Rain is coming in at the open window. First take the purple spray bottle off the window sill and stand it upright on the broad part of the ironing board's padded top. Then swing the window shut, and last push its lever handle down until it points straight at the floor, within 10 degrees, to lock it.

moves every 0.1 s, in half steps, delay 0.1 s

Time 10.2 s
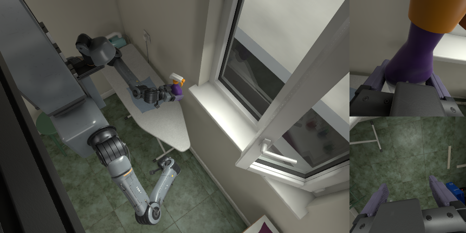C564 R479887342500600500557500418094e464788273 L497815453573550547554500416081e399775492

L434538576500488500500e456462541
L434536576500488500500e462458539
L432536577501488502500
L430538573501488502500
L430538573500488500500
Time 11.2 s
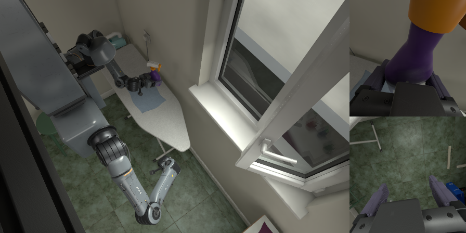C564 R479887342500600500557500418094e464789273 L460836495561550561571499429081e374762508

L433536574503488501500
L433536574502490499500
L432536573500490500500
L430536573500488500500e453490502
L430536573500488500500e461490500
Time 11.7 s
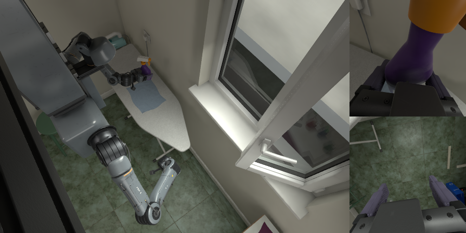C564 R479887342500600500557500418094e464788273 L441847516554550567578500437081e354765508

L432534573500488500500e462492498
L430536573500488500500e466494496
L432536573500490500500e473496496
L430536573500490500500e477498496
L431536571500488500500e481498497
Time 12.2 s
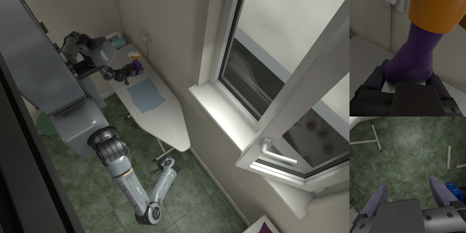C564 R479887342500600500557500418094e464788273 L423858536547550573584500446081e345763508

L433538568501488502500e490508496
L438540566501490502500e493512494
L446544558500492500500e501518493
L455550548500494500500e511528491
L464558538500494500500e523540487
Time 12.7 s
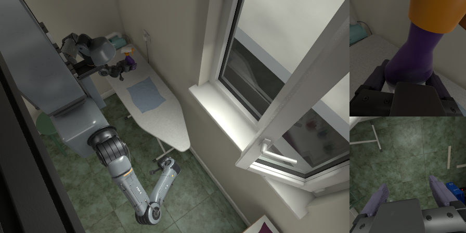C564 R479887342500600500557500418094e464789273 L406870555539550577589500455081e342766506

L474562528
L482564520
L488558513
L492550507
L496538506
